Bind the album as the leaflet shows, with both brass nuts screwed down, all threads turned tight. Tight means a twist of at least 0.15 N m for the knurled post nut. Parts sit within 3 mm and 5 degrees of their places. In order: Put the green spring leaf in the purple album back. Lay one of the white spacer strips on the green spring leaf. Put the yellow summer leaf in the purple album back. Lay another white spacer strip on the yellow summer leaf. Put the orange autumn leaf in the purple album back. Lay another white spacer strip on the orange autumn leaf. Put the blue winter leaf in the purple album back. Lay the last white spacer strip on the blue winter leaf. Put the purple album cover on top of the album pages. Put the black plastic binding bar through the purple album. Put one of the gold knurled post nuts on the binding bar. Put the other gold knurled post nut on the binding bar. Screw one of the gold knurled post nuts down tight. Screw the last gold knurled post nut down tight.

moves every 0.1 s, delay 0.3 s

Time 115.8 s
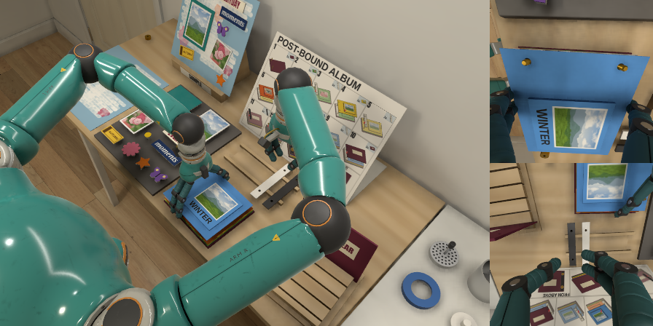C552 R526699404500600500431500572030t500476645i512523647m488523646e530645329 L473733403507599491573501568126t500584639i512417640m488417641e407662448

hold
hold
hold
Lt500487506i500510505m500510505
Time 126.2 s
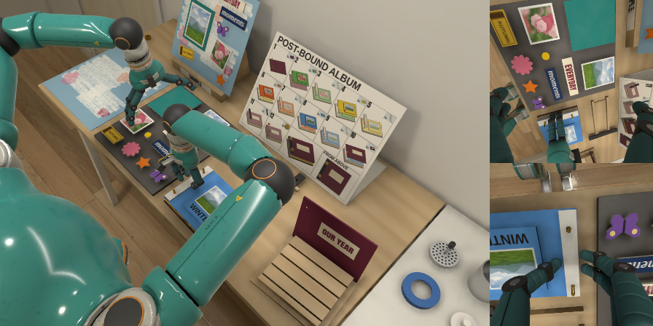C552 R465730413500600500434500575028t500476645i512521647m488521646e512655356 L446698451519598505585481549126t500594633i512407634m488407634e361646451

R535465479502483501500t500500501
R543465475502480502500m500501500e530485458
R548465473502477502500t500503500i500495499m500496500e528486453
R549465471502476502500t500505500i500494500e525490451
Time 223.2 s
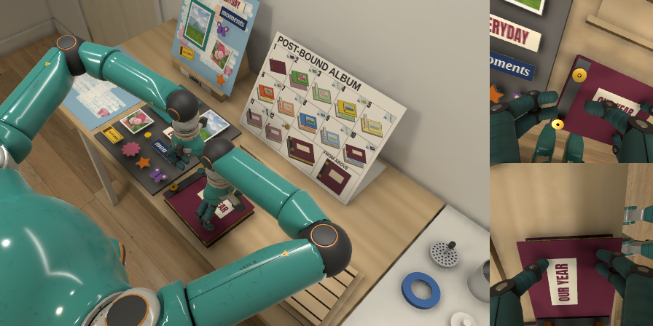C552 R488730385499600499425499434071t500457645i512545646m488544646e534662327 L465723415501600500594499467033t500526629i512475631m488476630e399655449

L487502489500455501500
L490503491499455500500
L493505493499457500500e498496500
L495506495500461501500
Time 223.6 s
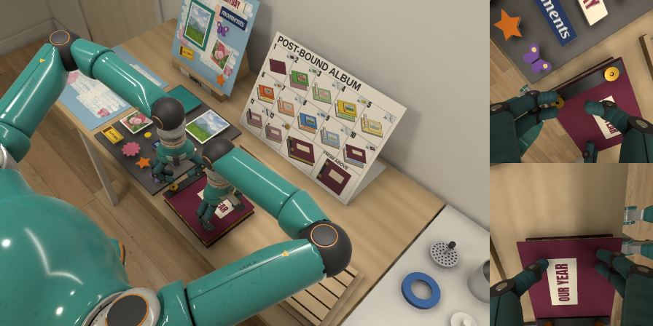C552 R488730385499600499425499434071t500457645i512545646m488544646e534662327 L459723409501600501597499526033t500526629i512475631m488476630e397653449

L497505497500469501500
L499504499500479500500
L500503500500487500500
hold
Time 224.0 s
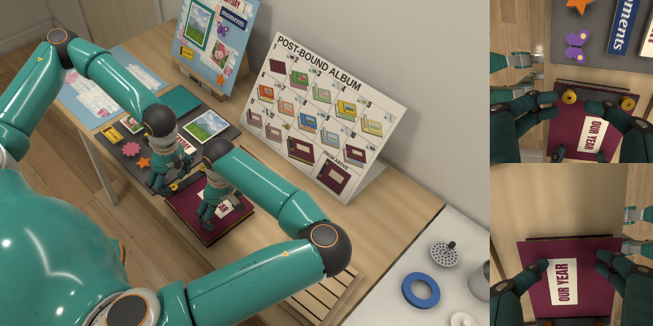C552 R488730385499600499425499434071t500457645i512545646m488544646e534662328 L455725406500600501558499582033t500526629i512475631m488476630e396652449

hold
hold
L501502501
L503503502499500500500
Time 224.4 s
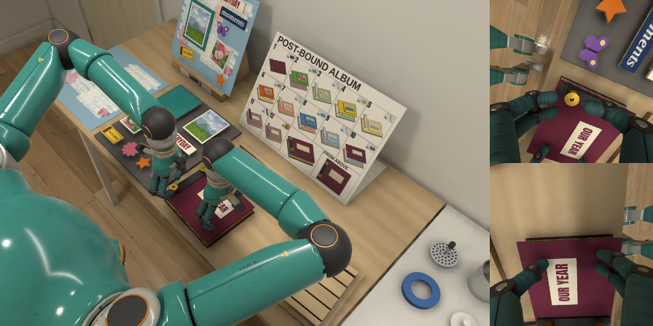C552 R488730385499600499425499434071t500457645i512545646m488544646e534662327 L455726405500600501543499590033t500526629i512475631m488476630e396652449

L503505502
L501506501
L500506500
L500506500
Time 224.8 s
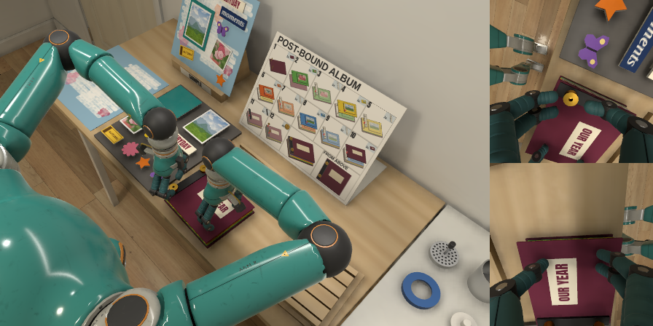C552 R488730385499600499425499434071t500457645i512545646m488544646e534662327 L455727406500600500543500590033t500526629i512475631m488476630e397653449

L501506501
L501505501
L501505500
L501504500
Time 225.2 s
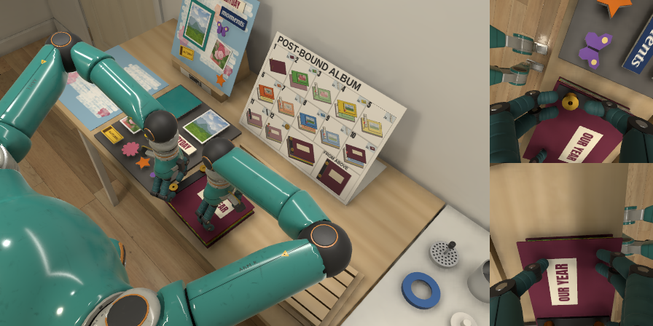C552 R488730385499600499425499434071t500457645i512545646m488544646e534662327 L455729406500600500543500590033t500526629i512475631m488476630e397655449

L500504500
L500504500
L500504500
L501504501
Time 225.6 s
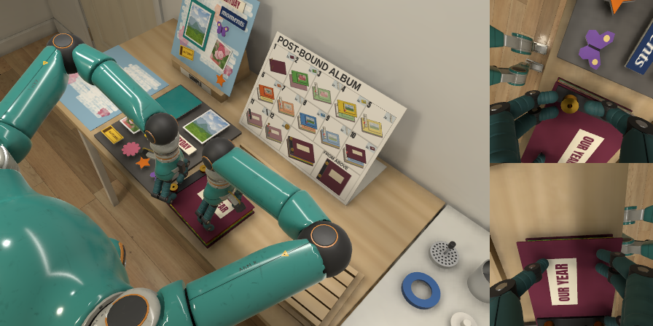C552 R488730385499600499425499434071t500457645i512545646m488544646e534662327 L455731406500600500543500590033t500526629i512475631m488476630e397656449

L501504501i500501500
L501500501
hold
hold
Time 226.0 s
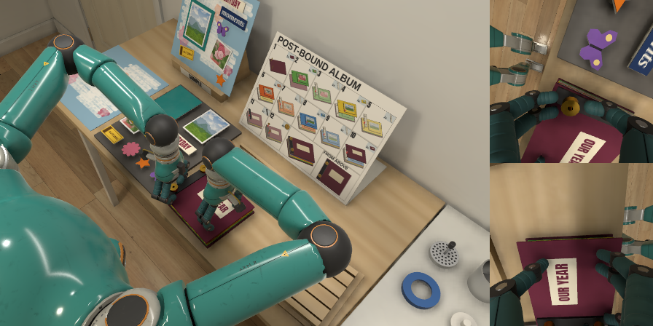C552 R488730385499600499425499434071t500457645i512545646m488544646e534662328 L455732406500600500543500590033t500525629i512475630m488476630e397656449

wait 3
L500498501t500495500i500505500m500505500
L500495501
Li500505500m500505500
Lt500498500i500505500m500505500
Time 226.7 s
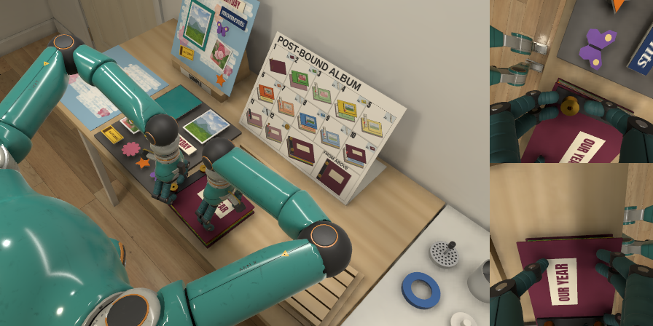C552 R488730385499600499425499434071t500457645i512545646m488544646e534662327 L455731406500600500543500590031t500524629i512477630m488476630e397656449

Lt500498500i500505500m500505500
Lt500498500i500505500m500505500
Lt500497500i500505500m500505500
Lt500496500i500499500m500500501
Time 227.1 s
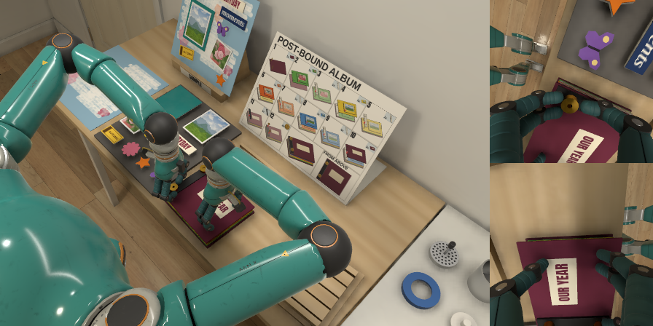C552 R488730385499600499425499434071t500457645i512545646m488544646e534662327 L455730406500600500543500590020t500520629i512483630m488483630e397656449

Lt500496500m500499500
Lt500499499i500503499m500502499
Lt500496497i500508497m500507497
Lt500492494i500512495m500511495
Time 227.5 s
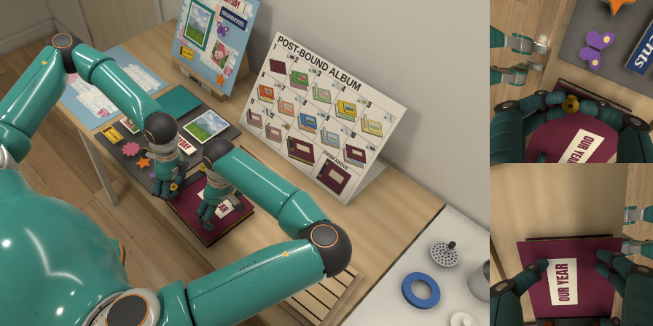C552 R488730385499600499425499434071t500457645i512545646m488544646e534662327 L455730406500600500543500590016t500518630i512484631m488485631e397656449

Lt500491494m500510495
L501501501t500490494i500511495m500509495
Lt500490495m500508496
hold
hold
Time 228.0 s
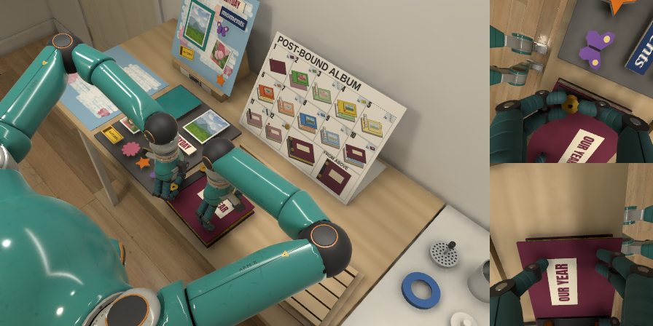C552 R488730385499600499425499434071t500457645i512545646m488544646e534662327 L455731406500600500543500590012t500516628i512486630m488488630e397656449

L501500500500520501500
L501500500500540501500
L501501500500551500500
L501501500500556499500e500500500
